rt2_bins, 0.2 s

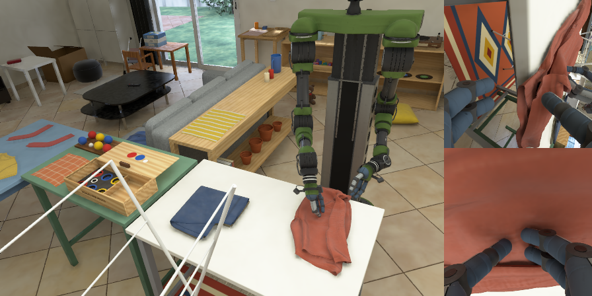R 620 81 803, 0 34 -94, -99 -15 -5, 11, tips 0 -16 146, 12 12 146, -12 14 146. L 405 172 789, 80 -27 -53, 51 -16 85, 52, tips 0 35 145, 12 -34 147, -12 -34 146. Base. Camera 1740 401 1852, -69 -50 -52, -54 84 -9

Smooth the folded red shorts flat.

0 128 128 128 128 128 128 227 128 128 128 128 129 128 128 128 128 128 128 128 128 128 128 149 128 128 128 128 128 128 128 128 128 113 128 128
